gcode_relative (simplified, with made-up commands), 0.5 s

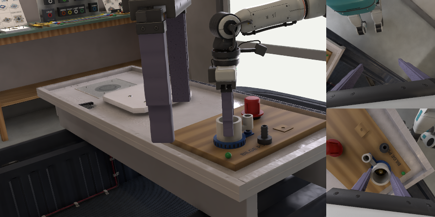R 387 -426 845, 0 -1 -100, 0 100 -1, 63. L 425 117 1083, 0 0 -100, 0 100 0, 128. Base. Camera 332 596 1250, 20 -93 -32, -98 -18 -9

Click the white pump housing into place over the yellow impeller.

T1 G91 G1 X0.3 Y0.2 Z-11.7 A0.0 B0.0 C0.0 S50.8
